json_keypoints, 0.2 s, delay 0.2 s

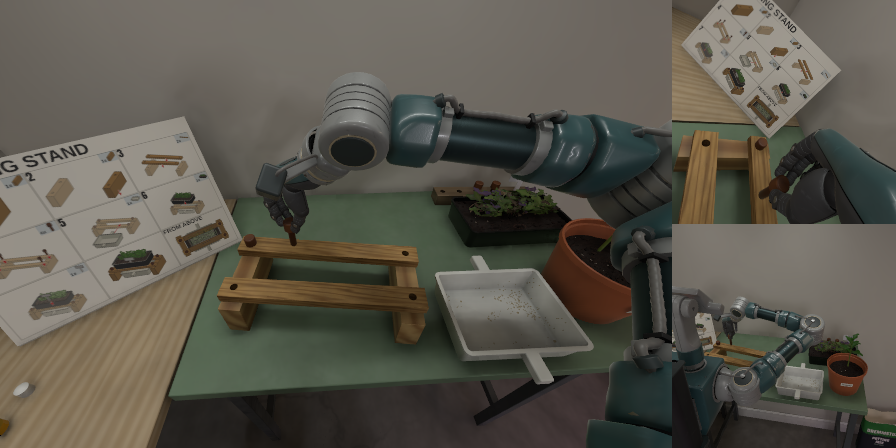R 460 56 181, 3 3 -100, 66 75 5, 13, tips 16 34 124, 20 62 126, 3 61 126, -13 56 122, -28 58 110. Base. Head -3 43. Camera 136 -7 477, 73 -4 -68, -5 -100 0
{"arm": {"points": [456.1, 51.4, 301.0, 449.4, 43.4, 180.4, 470.8, 67.9, 181.9], "thumb": [15.6, 33.9, 123.9], "index": [20.5, 62.3, 125.5], "middle": [3.2, 60.6, 125.7], "ring": [-12.9, 55.7, 121.6], "little": [-27.9, 57.5, 109.5]}, "base": [0.0, 0.0, 0.000], "head": [-0.050, 0.749]}

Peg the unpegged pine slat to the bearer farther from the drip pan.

{"arm": {"points": [405.0, 134.9, 305.3, 403.1, 132.0, 184.9, 413.2, 149.2, 186.0], "thumb": [15.6, 53.9, 115.9], "index": [19.9, 49.0, 121.2], "middle": [4.1, 51.7, 121.8], "ring": [-12.9, 56.3, 121.6], "little": [-27.8, 58.3, 109.6]}, "base": [0.1, 0.1, 0.000], "head": [-0.048, 0.749]}
